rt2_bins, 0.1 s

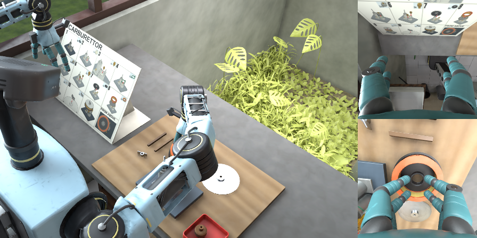R 566 -25 65, 0 -1 -100, 99 11 0, 26, tips 18 -21 131, 19 21 131, -19 22 131, -19 -22 131. L 371 432 274, 0 0 -100, 0 -100 0, 112, tips 19 66 131, 19 -66 131, -19 -66 131, -19 66 131. Base. Camera -143 -593 1054, 55 48 -69, 69 -73 4

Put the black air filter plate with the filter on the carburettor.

0 128 128 126 128 128 128 194 128 128 128 128 128 128 128 128 128 128 128 128 128 128 128 128 128 128 0 128 128 128 128 128 128 128 128 128 128 128 128 128 128 128
